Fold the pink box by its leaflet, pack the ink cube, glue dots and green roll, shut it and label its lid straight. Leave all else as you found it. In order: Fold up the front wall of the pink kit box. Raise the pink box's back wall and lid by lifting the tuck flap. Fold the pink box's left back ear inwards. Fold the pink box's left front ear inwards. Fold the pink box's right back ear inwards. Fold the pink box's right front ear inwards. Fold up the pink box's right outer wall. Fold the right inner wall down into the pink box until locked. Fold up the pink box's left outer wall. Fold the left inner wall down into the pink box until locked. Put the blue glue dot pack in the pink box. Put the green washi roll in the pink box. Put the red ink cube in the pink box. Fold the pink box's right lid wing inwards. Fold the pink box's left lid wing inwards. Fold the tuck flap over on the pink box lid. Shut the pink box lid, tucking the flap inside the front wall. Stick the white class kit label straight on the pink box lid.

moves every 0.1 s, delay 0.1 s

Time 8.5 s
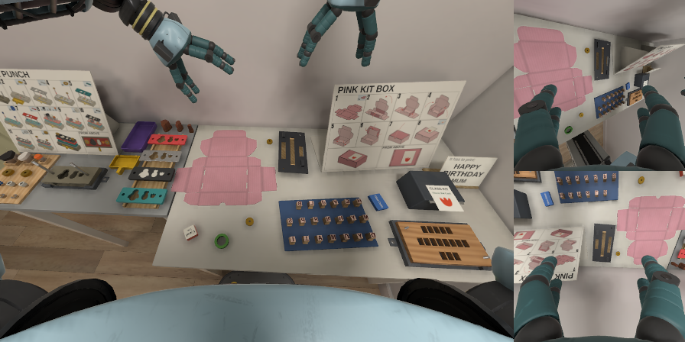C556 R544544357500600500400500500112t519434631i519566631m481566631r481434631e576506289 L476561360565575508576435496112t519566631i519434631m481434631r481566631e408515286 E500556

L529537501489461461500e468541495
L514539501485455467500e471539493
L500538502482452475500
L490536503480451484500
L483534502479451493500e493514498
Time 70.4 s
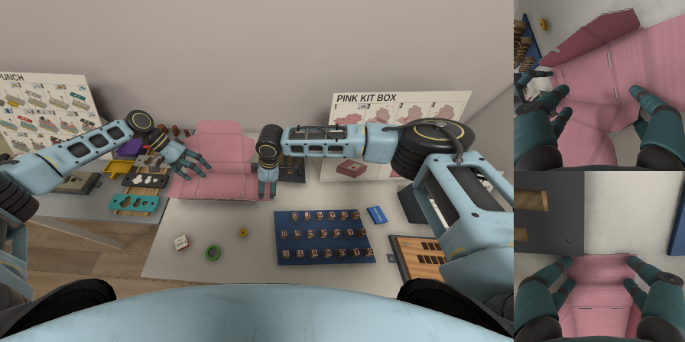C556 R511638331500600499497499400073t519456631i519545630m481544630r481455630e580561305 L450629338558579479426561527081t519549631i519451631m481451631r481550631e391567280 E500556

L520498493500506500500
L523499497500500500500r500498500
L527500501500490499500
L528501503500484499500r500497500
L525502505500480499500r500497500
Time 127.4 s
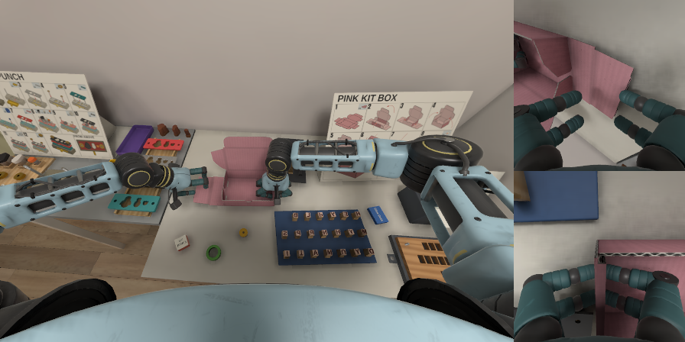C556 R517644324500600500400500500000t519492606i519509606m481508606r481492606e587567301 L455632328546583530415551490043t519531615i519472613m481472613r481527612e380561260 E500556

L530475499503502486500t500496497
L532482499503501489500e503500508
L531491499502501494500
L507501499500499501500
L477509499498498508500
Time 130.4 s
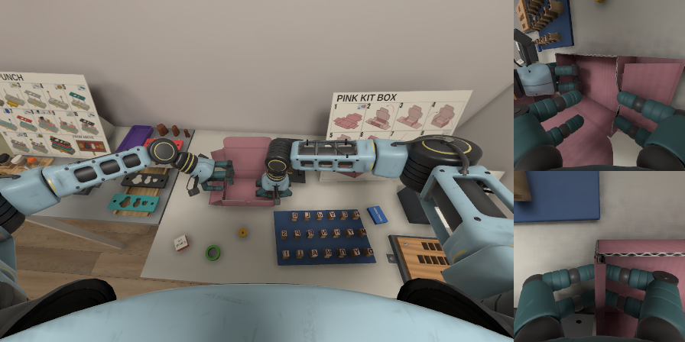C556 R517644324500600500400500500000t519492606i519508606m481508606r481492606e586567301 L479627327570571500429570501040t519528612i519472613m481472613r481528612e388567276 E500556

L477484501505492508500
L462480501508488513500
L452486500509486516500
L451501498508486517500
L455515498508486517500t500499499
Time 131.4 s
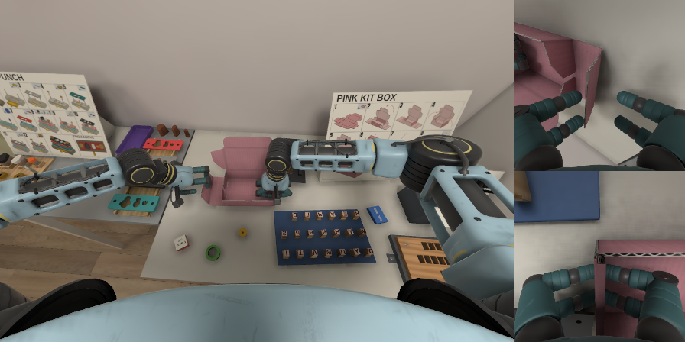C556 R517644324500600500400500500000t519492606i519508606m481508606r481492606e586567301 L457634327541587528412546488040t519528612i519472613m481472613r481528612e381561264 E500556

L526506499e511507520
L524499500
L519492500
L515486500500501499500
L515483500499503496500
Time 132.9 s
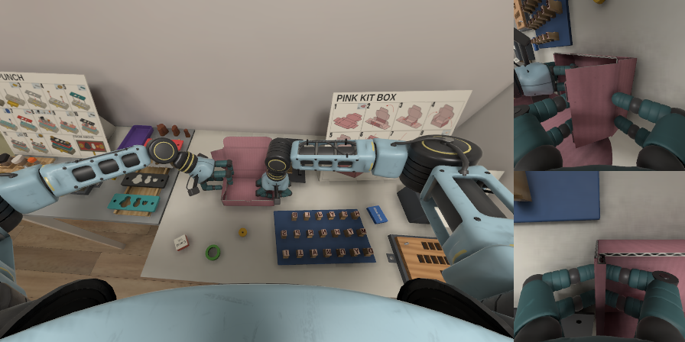C556 R517644325500600500400500500000t519492606i519508606m481508606r481492606e586567301 L479627327569572499428569500033t519522609i519472613m481472613r481528612e388567276 E500556

Lt500513507
L503505501501500499500t500514507
Lt500515507
R500508499 Lt500516507
Lt500517507
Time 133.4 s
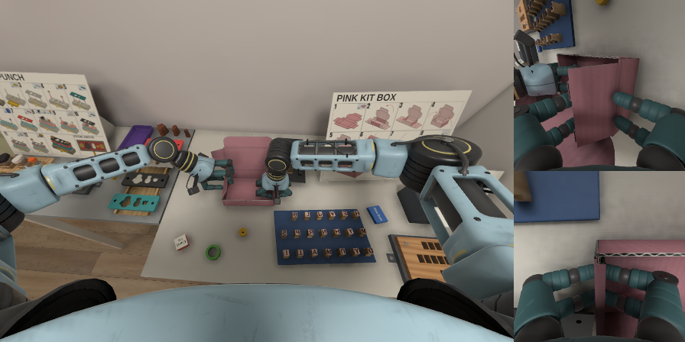C556 R517644325500600500400500500000t519492606i519508606m481508606r481491606e586567302 L480626327570571499429570500035t519523610i519472613m481472613r481528612e388567277 E500556

Lt500518507
Lt500519506
Lt500520506
L492500501501500500500t500504500i500502497m500503497r500497497
L474488499501500502500t500500498
L454481498501500504500t500499498i500503497
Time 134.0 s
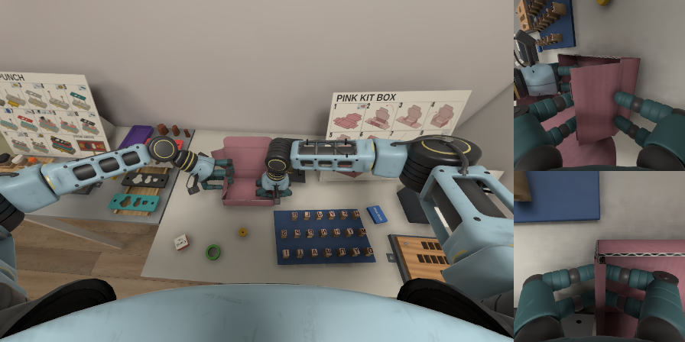C556 R517644325500600500400500500000t519492606i519508606m481508606r481492606e586567302 L479626327569572499428569500037t519525611i519472612m481472612r481527612e388566277 E500556

L441480497501500506500t500497498i500503498m500503498r500501500
L435490498500500508500t500497499i500505498m500505498r500495498
L433502500500501509500t500491495i500514492m500514492r500486492
L443519501500501508500t500497499i500504498m500504498r500496498
L462537500500500507500t500501501i500498501m500498501r500502501e498500495
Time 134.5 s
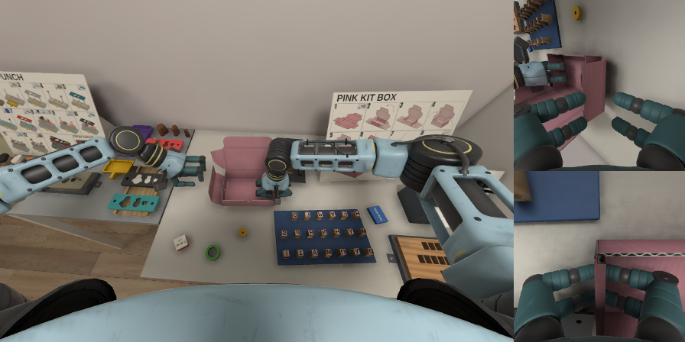C556 R517644324500600500400500500000t519492606i519508606m481508606r481492606e586567301 L456621326563578500422563501026t519522608i519479608m481479608r481521608e381560264 E500556

L490545500i500494504r500506504
L518541500500500502500
L534526499500500497500
L538510499500500490500
L535496499500500485500
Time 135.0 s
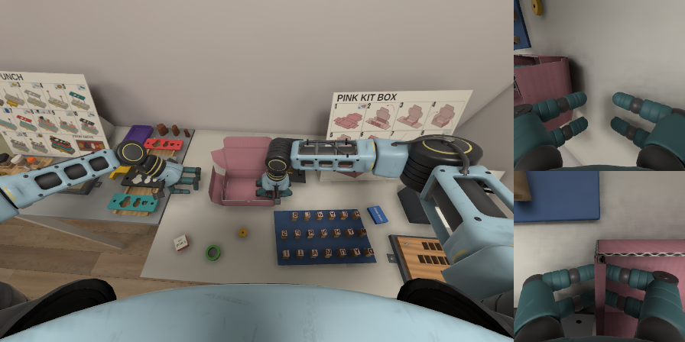C556 R517644324500600500400500500000t519492606i519508606m481508606r481492606e587567301 L452636326559581499419559501028t519522609i519478609m481478609r481522609e382563266 E500556

L533488500500500482500
L533486500500500485500
L535487500
L536490499500500501500
L536493499500500510500e512495523
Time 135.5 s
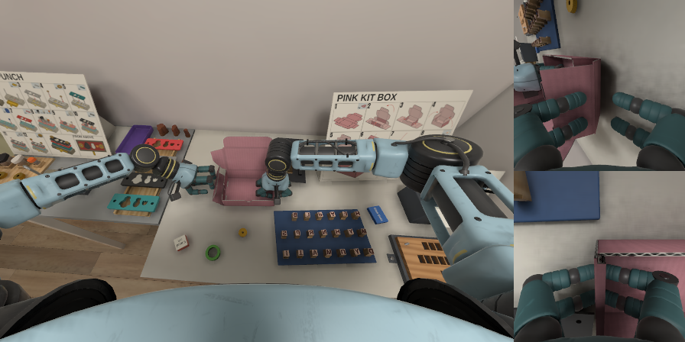C556 R517644324500600500400500500000t519492606i519508606m481508606r481492606e587567301 L467632326574567499433574501028t519522609i519478609m481477609r481523609e385567269 E500556

L530497499500500516500e514491527
L521501499500500520500
L512505500501500523500
L507507500501500525500
L505508500501500525500
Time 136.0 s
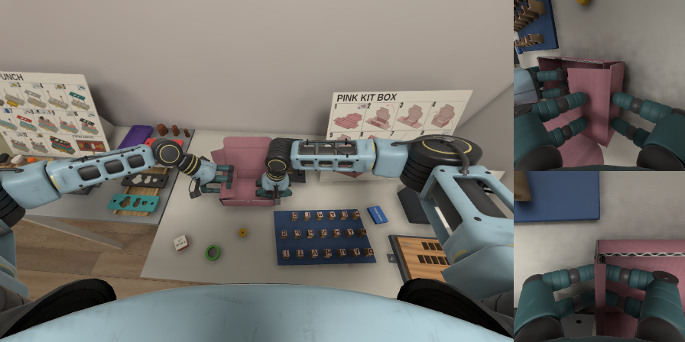C556 R517644324500600500400500500000t519492606i519508606m481508606r481492606e586567301 L478631326558581499419558501028t519522609i519478609m481477609r481523609e390565279 E500556

L503510500500499525500
L500511501501499525500
L499512501501500525500
L497512500501500525500
L495511500500500524500e532495524
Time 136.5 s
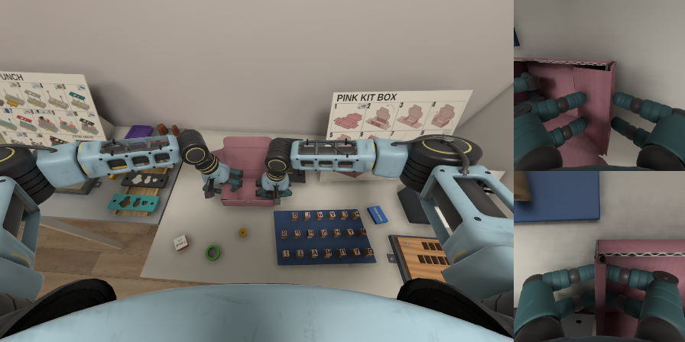C556 R517644324500600500400500500000t519492606i519508606m481508606r481492606e586567301 L478636326525597500403525501029t519522609i519478609m481477609r481523609e400562291 E500556

L494509500500500520500e527495519
L496505500500500513500
hold
hold
L499501500m500500501
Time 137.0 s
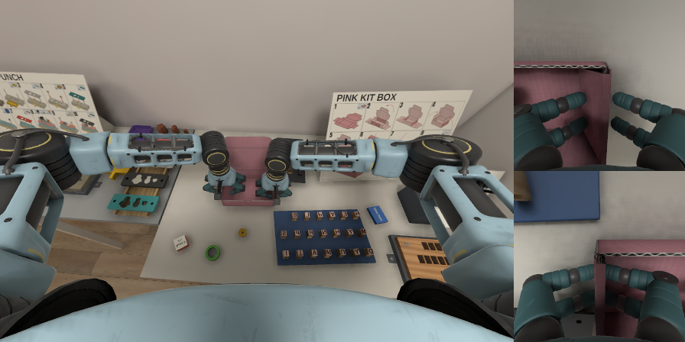C556 R517644324500600500400500500000t519492606i519508606m481508606r481492606e586567301 L476639326500600500400500501028t519522609i519478609m481477609r481523609e409560297 E500556

hold
hold
hold
Li500499500
L500500500502500501500t500495500r500495500
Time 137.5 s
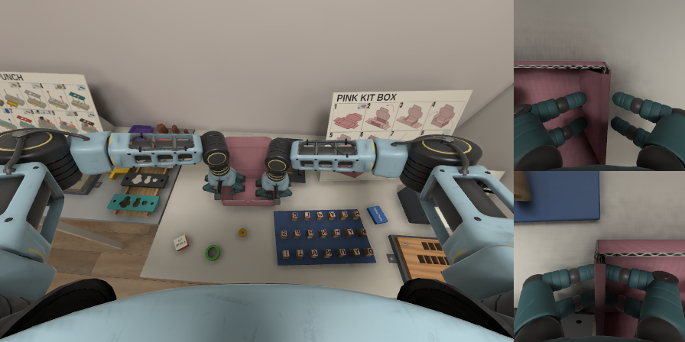C556 R517644324500600500400500500000t519492606i519508606m481508606r481492606e586567301 L476639326500600500400500501029t519522609i519478609m481477609r481523609e409560297 E500556

L499498500511499506500i500500501
L499495501521497511500t500495500i500500501r500495500
L499492501528496514500t500499500i500501500m500501500r500499500
L499491502531495515500t500499498i500505497m500506497r500497497
L498491502531496515500i500505497
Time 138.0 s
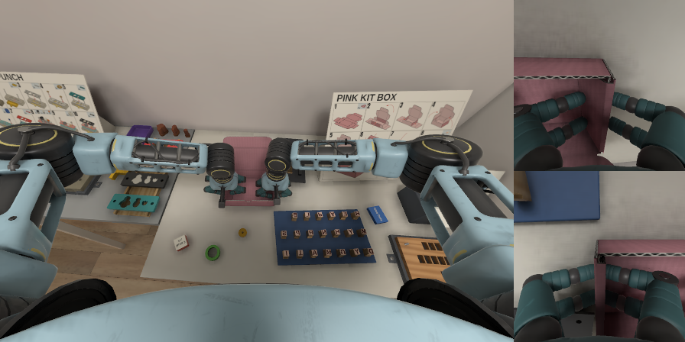C556 R517644324500600500400500500000t519492606i519508606m481508606r481492606e586567301 L475638327487597523401488496024t519517609i519477609m481478610r481518609e411559299 E500556

L498491503531496516500t500498499i500506498m500506498r500496498
L498491503531496516500t500498500m500503499
L499492503532495516500e541507513
L498492503532495516500t500498500i500503499m500501500r500498500
L498493503529496515500m500502500
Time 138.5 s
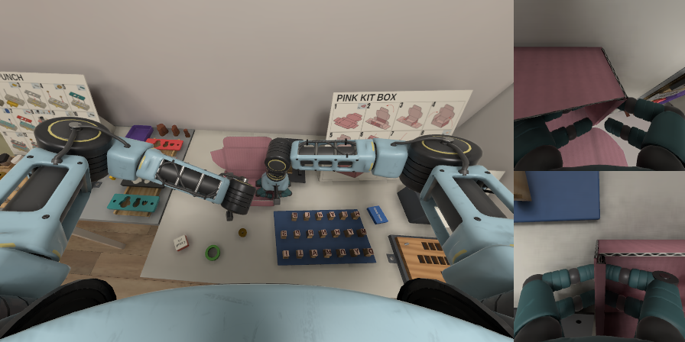C556 R517644324500600500400500500000t519492606i519509606m481508606r481492606e586567301 L474633329465571560407471480017t519515608i519482607m481484607r481514607e423560304 E500556

L498495502520497510500
Lt500499500i500503500r500499500
hold
L498501500500500501500
hold
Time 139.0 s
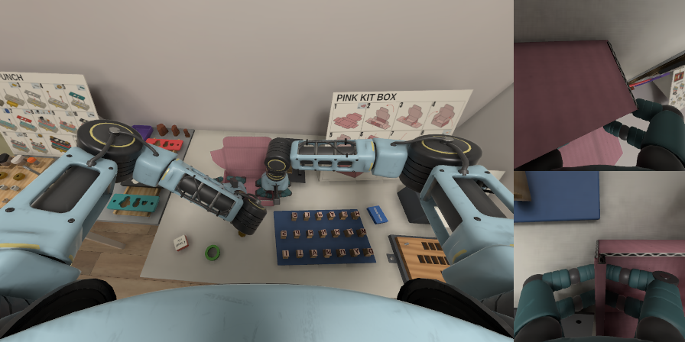C556 R516644324500600500400500500000t519492606i519509606m481508606r481492606e586567301 L473631329456552573411467469016t519514608i519482607m481485607r481512607e434564306 E500556

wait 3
L498502501
L497503501498500500500
L497503501497499500500
L496503501496499500500
hold
hold
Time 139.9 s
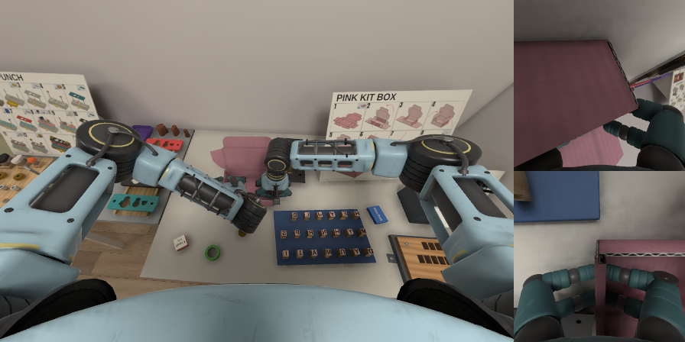C556 R516644324500600500400500500000t519492606i519509606m481508606r481492606e586567301 L473631330455553572411466470016t519514608i519482607m481485607r481512607e433564306 E500556

hold
L497501500
L497500500
L497499500
hold
Li500504499
hold
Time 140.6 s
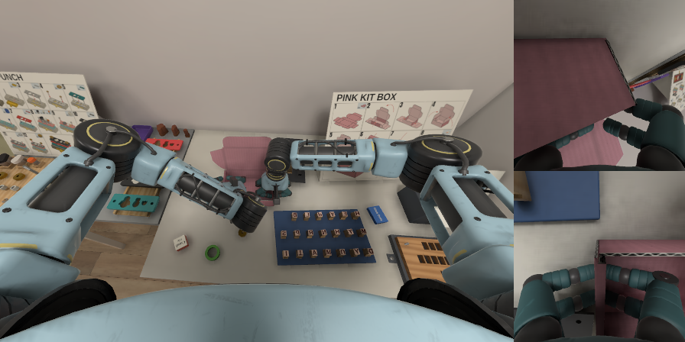C556 R516644324500600500400500500000t519492606i519509606m481508606r481492606e586567301 L473630329455554572411466470016t519514608i519481608m481485607r481512607e433563306 E500556

L497502501498500500500
L497503501
L497503501498499500500
L497503500498499500500i500503499
L497503500
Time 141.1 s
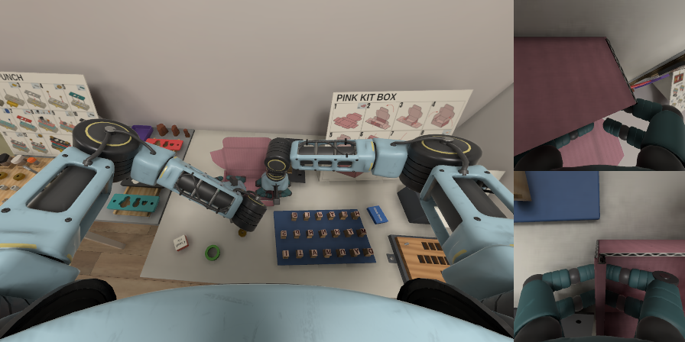C556 R516644324500600500400500500000t519492606i519509606m481508606r481492606e586567301 L473631330455555571411466470015t519514608i519482607m481485607r481512607e433563306 E500556

hold
hold
L498506499489502495500i500501500
L498508498479503490500i500500501
L499510497472505486500t500502500i500498500m500498500r500502500
L500509496470505485500t500504500i500496500m500496500r500504500
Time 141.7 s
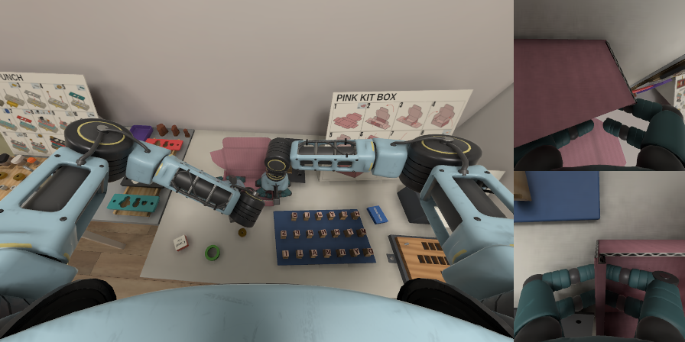C556 R516644324500600500400500500000t519492606i519509606m481508606r481492606e586567301 L473632329459563566409468473016t519514608i519482607m481486607r481512607e429562305 E500556

L501509496470506484500
L502509496469506484500m500498500e467492488
L502509497469506483500e471493488
L503509497469505483500e475499488
L503508498470505483500e480504489
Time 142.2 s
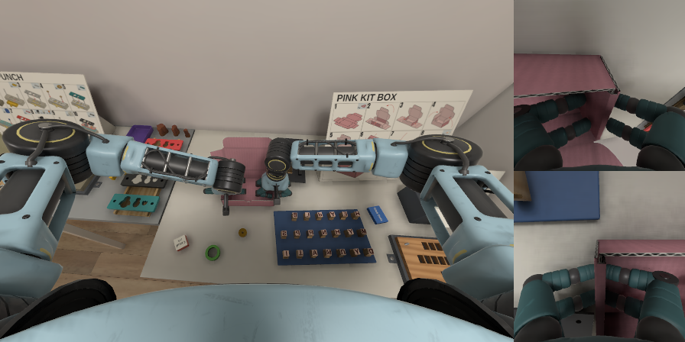C556 R517644324500600500400500500000t519492606i519509606m481508606r481492606e586567301 L474637327479592534402481492024t519518608i519477608m481482607r481516607e415559301 E500556

L503508498472504483500e485505491
L502506499480503487500i500503500e491505494
Li500504500
hold
hold
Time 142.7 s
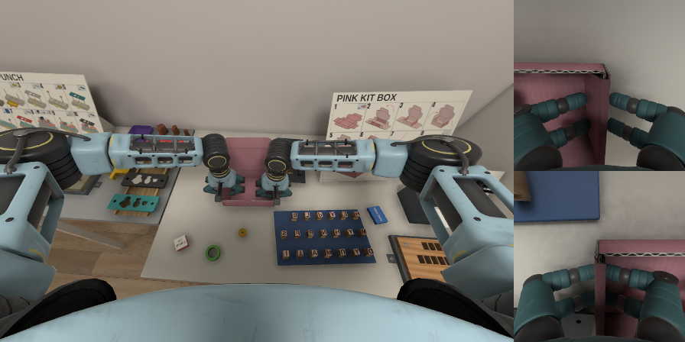C556 R517644324500600500400500500000t519492606i519509606m481508606r481492606e586567301 L475640325499600501400499500022t519518608i519479607m481482607r481516607e409560297 E500556

hold
Lt500496501i500503501m500498502r500497502
hold
Lt500496501i500499501r500497502
Lt500496501i500498501r500496501
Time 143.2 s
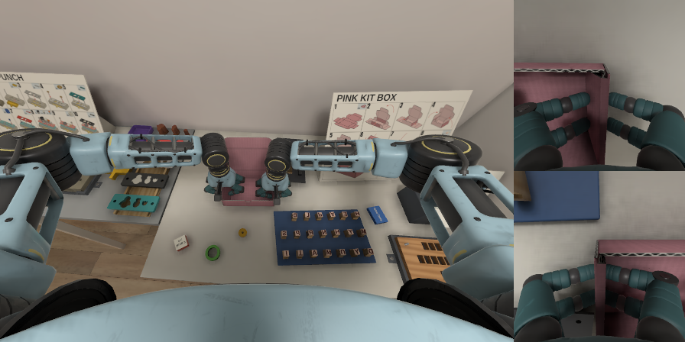C556 R517644324500600500400500500000t519492606i519509606m481508606r481492606e586567301 L475640325500600500400500501015t519514609i519483608m481481608r481514608e409560297 E500556

Lt500495501r500496501
L500500500t500500499i500500501r500499500
Lt500496496i500510495m500509496r500493495
Lt500491491i500518487m500517488r500486487
Lt500487489i500521482m500521483r500481482
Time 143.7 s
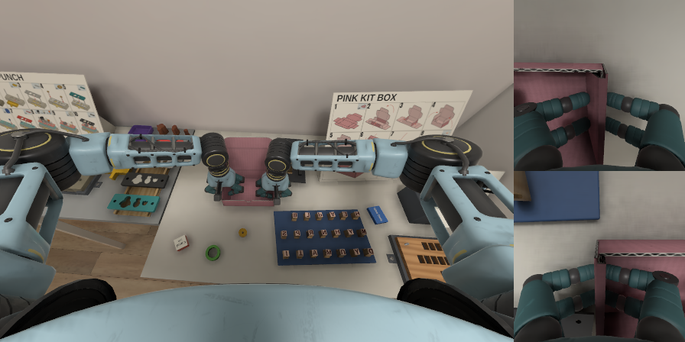C556 R517644324500600500400500500000t519492606i519509606m481508606r481492606e586567301 L475640325500600500400500500011t519511608i519484608m481483608r481511608e409560297 E500556

Li500518485m500517486r500483484
Lt500490495i500513492m500512493r500485489
L502500500t500491495i500512493
hold
Li500513491r500485488
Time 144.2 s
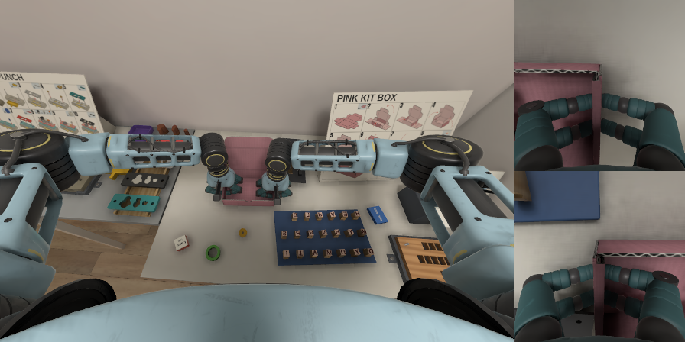C556 R517644324500600500400500500000t519492606i519509606m481508606r481491606e587567301 L475640325500600500400500500000t519507606i519491605m481490605r481506606e409560297 E500556

L502500500
L501500500
hold
hold
Li500513489m500512490r500485485
L501500500
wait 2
Lt500495496i500507495m500506495r500492493
Lt500501500i500501500m500501500r500500501
Lt500502500i500498500m500498500r500502500
Lt500503500i500497500m500497500r500503500
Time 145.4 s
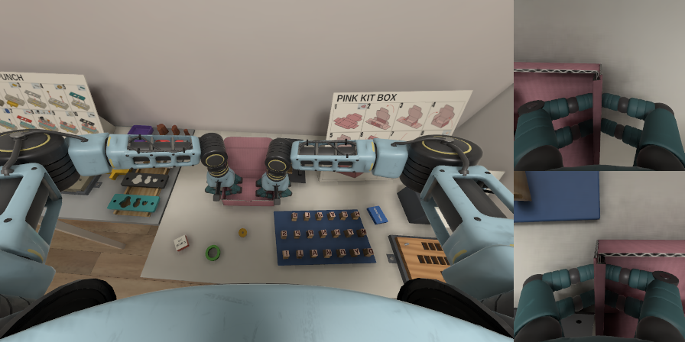C556 R517644324500600500400500500000t519492606i519509606m481508606r481492606e586567301 L475640325500600500400500500001t519507606i519490606m481490606r481507607e408561297 E500556

hold
Lr500501499
L500498500505500503500i500500499m500500499
L499495500514498508500i500502499m500502499
L499492501523497513500i500502500m500502500
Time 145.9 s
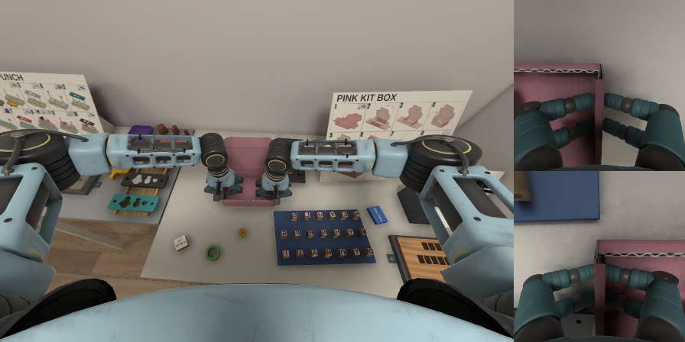C556 R517644324500600500400500500000t519492606i519509606m481508606r481492606e586567301 L475640326499600501400499500007t519511607i519487606m481487606r481510607e408560297 E500556

L499491502529495515500m500502500
L500491503531495516500
L500491503531495516500
L500490503531496516500
L500490503531496516500m500502500
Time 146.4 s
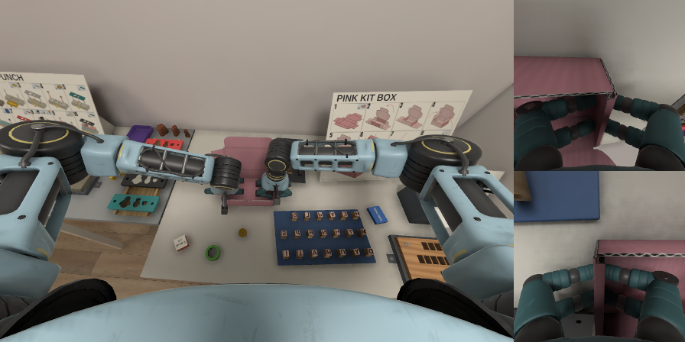C556 R517644324500600500400500500000t519492606i519509606m481508606r481492606e586567301 L474637327478590538402480491006t519511607i519489606m481488606r481510606e415559301 E500556

L500491503531496516500e541508512
L500492503531495516500m500502499
L500493503525496513500
L499495501516498508500t500499499
L499498501507499503500
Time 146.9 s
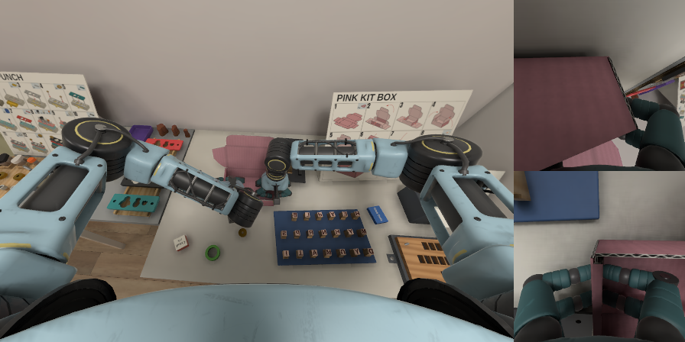C556 R516644324500600500400500500000t519492606i519509606m481508606r481491606e586567301 L473632329457558569410467473006t519511607i519489606m481489606r481511607e431563305 E500556

Li500501499
Lm500499500
hold
hold
Li500502499
hold
Li500503498
L499500499
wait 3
Lt500503503i500498503m500502504r500498503
Li500497503
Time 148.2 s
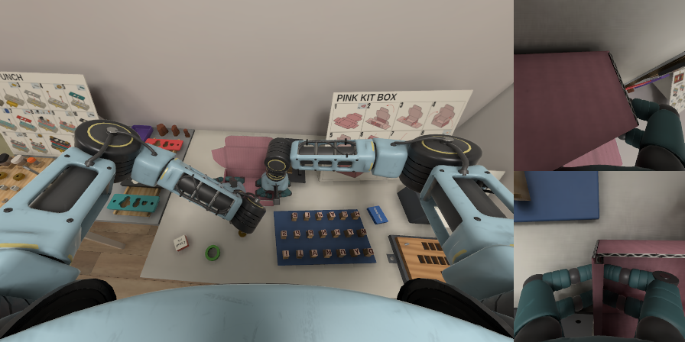C556 R516644324500600500400500500000t519492606i519509606m481508606r481491606e586567301 L473631329455553572411466470006t519510606i519488606m481489605r481510606e433564305 E500556

Lr500497502
Lm500498501r500496501
Lt500499500i500502500m500502499r500499499
Lt500497498i500504498m500504497r500497497
Li500505497m500505497
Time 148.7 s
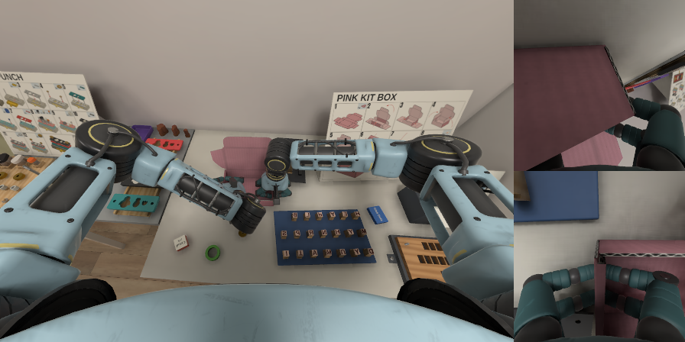C556 R516644324500600500400500500000t519492606i519509606m481508606r481492606e586567301 L473631329455553572411466470012t519513609i519485609m481489609r481507609e434564305 E500556

Lt500497499i500504498
L500500500
Lt500498499i500504498m500504498r500498499
L500500500499500500500t500498499i500505498m500505498r500497499
L499501500t500497498m500505497r500496498
L499501500498499499500i500506497m500506497r500496498
Lm500506496r500496497
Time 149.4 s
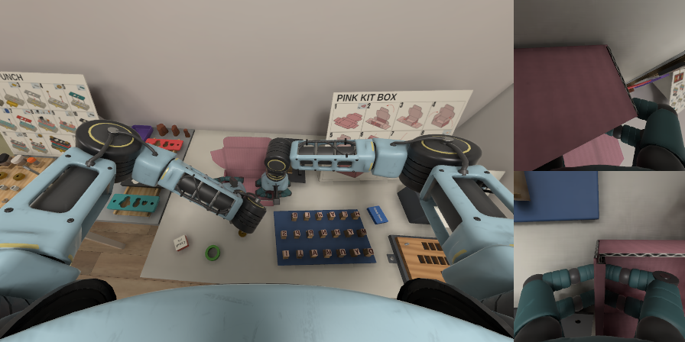C556 R516644324500600500400500500000t519492606i519509606m481508606r481492606e586567301 L473632329455553572411466470006t519510608i519488608m481492608r481505607e434564305 E500556

Lt500496498i500507496m500507496r500495497
L499500500500500500500t500496497i500507495
Lt500495497i500508495m500508495r500495496
Lt500495496i500508494r500494495
L499500500500499501500
L498500500501497503500t500494496i500509494m500509494r500493495
L498500500502495505500
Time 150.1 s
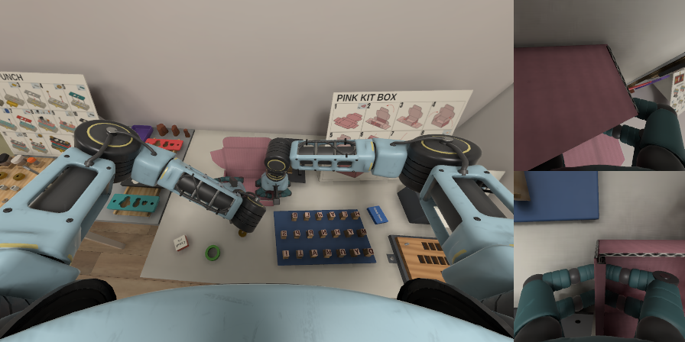C556 R516644324500600500400500500000t519492606i519509606m481508606r481492606e586567301 L473632329455554571411466470005t519510608i519488608m481492608r481504606e433564305 E500556

L497501500501495505500
L497501500498496502500
L497502500496497500500m500508494r500494496
L497503501496497499500t500494495i500508495
L497504501496497499500m500508495r500495496
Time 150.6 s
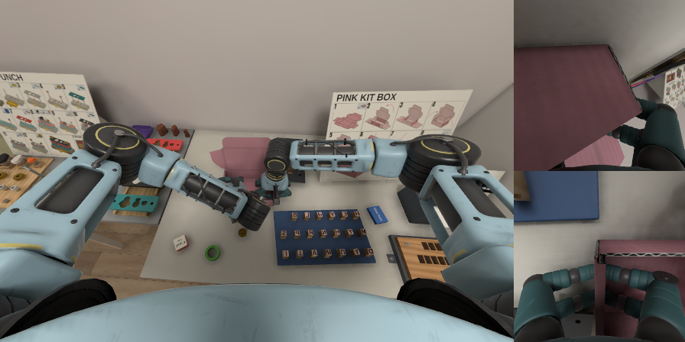C556 R516644324500600500400500500000t519492606i519509606m481508606r481492606e586567301 L472632329450553568414462466006t519510609i519488608m481492607r481503606e435565305 E500556

L497505501496497499500
L497505500496498499500
L496506500
L496507500
L496508500i500507496m500507498
